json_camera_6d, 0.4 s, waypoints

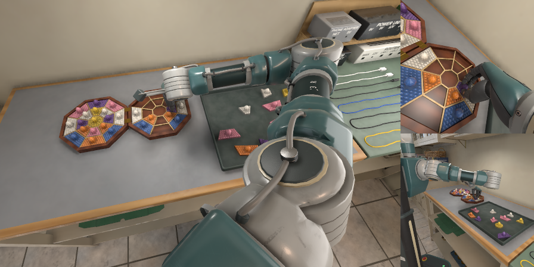R -109 -105 672, -3 52 86, -31 -82 48, 8, tips 14 35 124, 24 58 125, 5 57 124, -10 43 56, -22 42 51. Base. Head -46 57. Camera 1344, 0 -54 -84
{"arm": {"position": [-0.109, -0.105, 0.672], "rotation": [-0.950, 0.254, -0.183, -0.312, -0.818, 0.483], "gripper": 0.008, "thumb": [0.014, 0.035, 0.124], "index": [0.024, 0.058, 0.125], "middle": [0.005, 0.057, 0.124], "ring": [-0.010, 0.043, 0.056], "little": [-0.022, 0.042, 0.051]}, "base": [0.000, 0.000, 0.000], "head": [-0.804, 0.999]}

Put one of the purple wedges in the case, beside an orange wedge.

{"arm": {"position": [-0.109, -0.106, 0.671], "rotation": [-0.949, 0.255, -0.183, -0.313, -0.818, 0.483], "gripper": 0.010, "thumb": [0.014, 0.034, 0.124], "index": [0.024, 0.059, 0.125], "middle": [0.005, 0.058, 0.124], "ring": [-0.010, 0.043, 0.056], "little": [-0.021, 0.040, 0.052]}, "base": [0.000, 0.000, -0.001], "head": [-0.803, 0.998]}
